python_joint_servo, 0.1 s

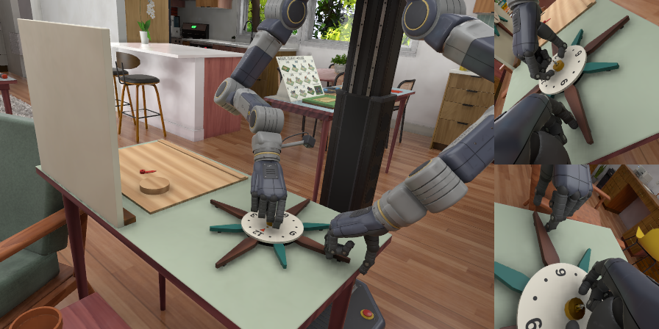R joints 17 32 -79 80 24 -51 13, 440 83 805, 0 0 -100, 66 75 0, 21, tips 16 21 107, 16 73 108, 6 43 74, -10 40 65, -22 40 59. L joints 66 63 -111 71 112 -56 -91, 432 266 798, 0 0 -100, -13 99 0, 35, tips 15 -12 124, 15 -81 125, 7 -44 75, -10 -40 66, -22 -39 60. Torso joints 644. Base. Camera 1006 496 1217, -70 -62 -37, -68 73 6
right.servo_j([0.292, 0.565, -1.374, 1.395, 0.416, -0.890, 0.224])
right.gripper.move(0.021)
right.move_thumb(0.016, 0.021, 0.107)
right.move_index(0.016, 0.073, 0.108)
right.move_middle(0.006, 0.043, 0.074)
right.move_ring(-0.010, 0.040, 0.065)
right.move_little(-0.022, 0.040, 0.059)
left.servo_j([1.157, 1.105, -1.941, 1.232, 1.952, -0.969, -1.580])
left.gripper.move(0.035)
left.move_thumb(0.015, -0.012, 0.124)
left.move_index(0.015, -0.081, 0.125)
left.move_middle(0.007, -0.044, 0.075)
left.move_ring(-0.010, -0.040, 0.066)
left.move_little(-0.022, -0.039, 0.060)
torso.move(0.644)
base.move(0.000, 0.000, 0.000)

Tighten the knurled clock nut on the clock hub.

right.servo_j([0.297, 0.731, -1.457, 1.285, 0.906, -0.814, -0.297])
right.gripper.move(0.022)
right.move_middle(0.006, 0.044, 0.074)
right.move_ring(-0.010, 0.040, 0.066)
right.move_little(-0.021, 0.039, 0.059)
left.servo_j([1.157, 1.105, -1.941, 1.232, 1.951, -0.969, -1.580])
left.gripper.move(0.036)
left.move_ring(-0.010, -0.041, 0.066)
left.move_little(-0.021, -0.039, 0.060)
